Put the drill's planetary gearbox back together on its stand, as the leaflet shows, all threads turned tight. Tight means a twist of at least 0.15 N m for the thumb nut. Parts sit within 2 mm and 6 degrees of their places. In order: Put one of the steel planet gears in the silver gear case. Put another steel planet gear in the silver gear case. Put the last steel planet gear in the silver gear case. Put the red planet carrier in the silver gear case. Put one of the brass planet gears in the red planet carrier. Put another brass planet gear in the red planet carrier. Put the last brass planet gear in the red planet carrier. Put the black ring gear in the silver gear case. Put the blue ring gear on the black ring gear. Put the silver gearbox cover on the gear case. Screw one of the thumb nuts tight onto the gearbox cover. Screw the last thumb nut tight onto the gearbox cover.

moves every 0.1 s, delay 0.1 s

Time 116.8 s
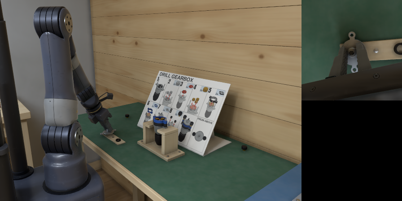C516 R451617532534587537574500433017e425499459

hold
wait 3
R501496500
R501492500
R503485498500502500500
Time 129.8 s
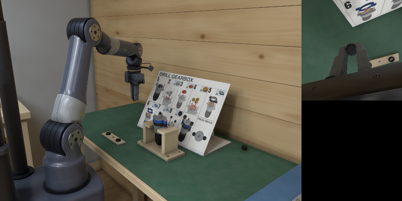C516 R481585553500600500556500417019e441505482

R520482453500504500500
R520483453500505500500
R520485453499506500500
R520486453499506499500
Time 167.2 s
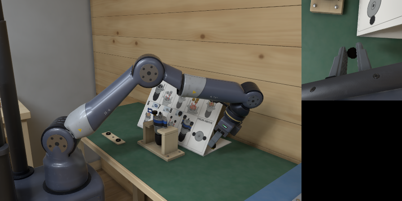C516 R551605470454586519537499593020e497534456

R471487488499460500500
R473486490499460500500
R475486491500460500500
R475485492500459500500
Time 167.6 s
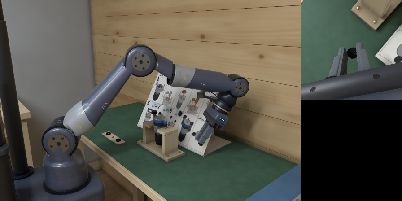C516 R540600466451587489478500597020e488525462

R476485494500460500500
R478485496500460500500
R479484497500460500500
R480483499500461500500
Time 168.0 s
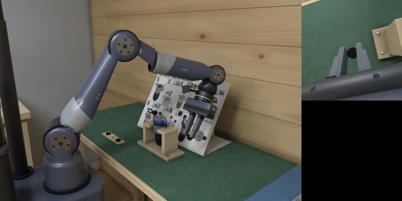C516 R530593464466587463426500567020e473513466

R481483501500460500500
R483484503500460500500
R484484505500461500500
R485484507500461500500
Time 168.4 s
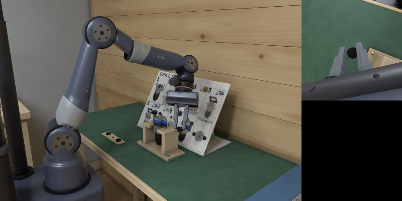C516 R522586465493587450401500513020e454504465

R485483509500461500500
R487484511500461500500
R488484513500460500500
R489485515500461500500
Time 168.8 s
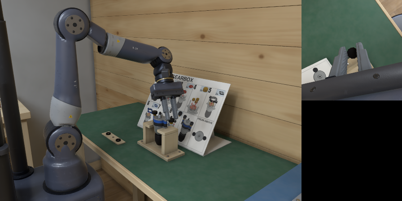C516 R517580469519586453408500462020e438500460

R490485517501461500500
R492486519501461501500
R494488521500461501500
R498492524500461500500
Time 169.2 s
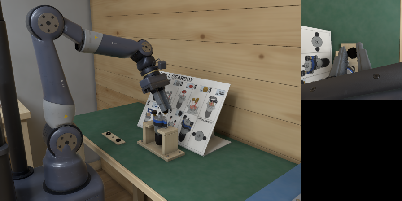C516 R513574478544587476451500413020e419499450

R501495525500462500500
R504502521500467500500
R505510515501476500500
R503517508501487500500
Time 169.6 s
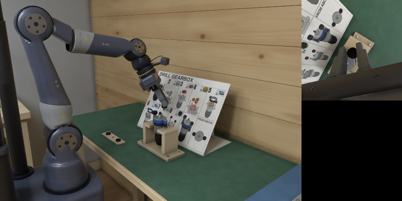C516 R514575487550587499498500400020e415500448

R502519503500495500500
R500516501500498500500
R500511500
R500505499
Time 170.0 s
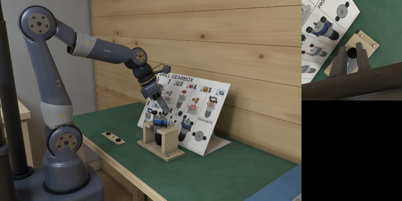C516 R514581488550587502503500400020e417499449

hold
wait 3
R501500500
hold
R501500500
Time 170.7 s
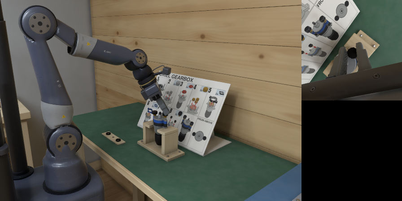C516 R515582488550587502503500400020e417499449

hold
hold
R501502499
R501503500
R500504500
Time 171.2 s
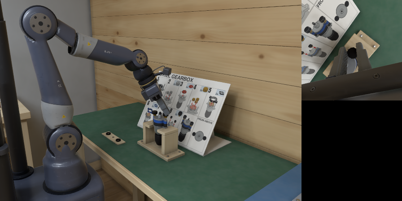C516 R515582488550587502503500400020e418499449

R500504500
R500503499
R500502500500501500500
R501501499500507500500
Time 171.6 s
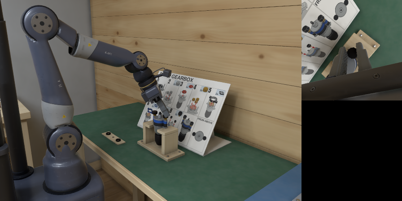C516 R515584488550587501502500400020e419499450

R501501499500513500500
R501501499500516500500
R500501499500517500500
R500501499500517500500
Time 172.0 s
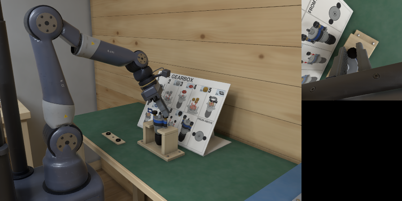C516 R515584488549587490480500402020e422499451

R500501499500517500500
R500501499500517500500
R500501499500515500500
R500501499500509500500
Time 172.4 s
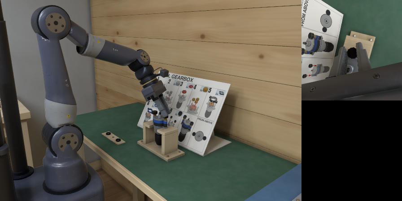C516 R515584488545586479457500410020e426499454

hold
hold
R501501500500500500510
R501501500500500500506
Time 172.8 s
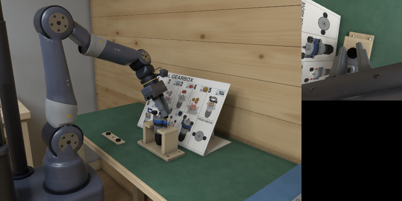C516 R515584488545586477455500411021e427499455

hold
hold
R500500499500499501500
R499500500501495505500
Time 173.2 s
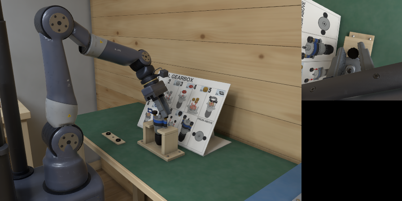C516 R515584488544587477455500411026e427499455

R499500501502489509500
R499500500502487511500
R499500500502487511500
R499500500502486512500
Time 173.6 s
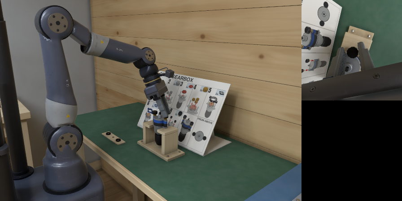C516 R514584488534593487472497404026e427499455

R499500500502486512500
R498501500502486512500
R498501500501487511500
R499501500501487511500
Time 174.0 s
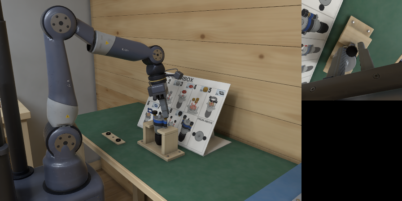C516 R514585488519598495493496400026e431499456

R499501501502486512500
R499501500502486512500
R499501500502487510500
R499501500501492506500
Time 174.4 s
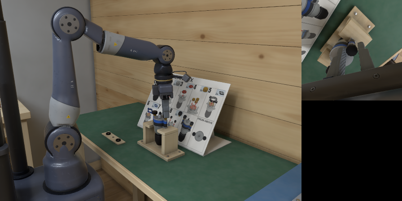C516 R513585488502600500514500401026e438500459

hold
hold
R500499500500501500475
hold
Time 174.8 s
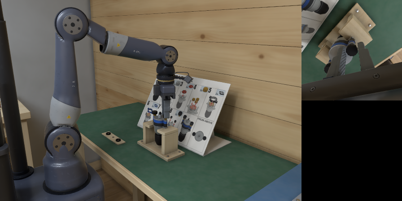C516 R513585488500600500516500401024e439500459

hold
hold
R500500500500504500500
R500500499500523500500
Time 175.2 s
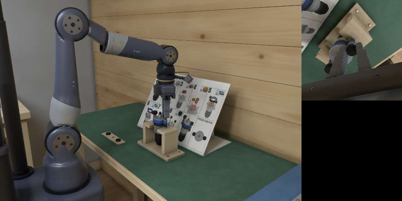C516 R513585488500600500513500401019e439500459

R500500499500544500500
R500500500500553500500
R500500500500555500500
R500500500500556500500
